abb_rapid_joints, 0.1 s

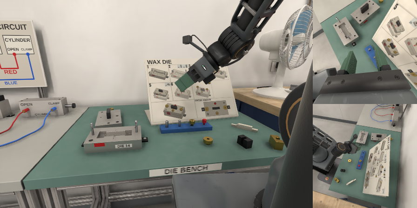R joints -1 -1 133 67 50 62, 413 138 190, 26 71 -66, 95 -32 2, 49. Torso joints 455. Base. Camera -90 234 276, 95 -2 -30, -2 -100 -1
MoveAbsJ [-0.8,-0.9,133.1,66.6,50.3,62.4], vmax, fine, tool0;
g_MoveTo 49.2;
Set_torso [455.0];
Set_base [0.0,0.0,0.0];

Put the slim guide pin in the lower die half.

MoveAbsJ [-1.5,6.6,133.7,74.9,44.6,54.1], vmax, fine, tool0;
g_MoveTo 31.2;
Set_base [0.1,0.0,0.0];
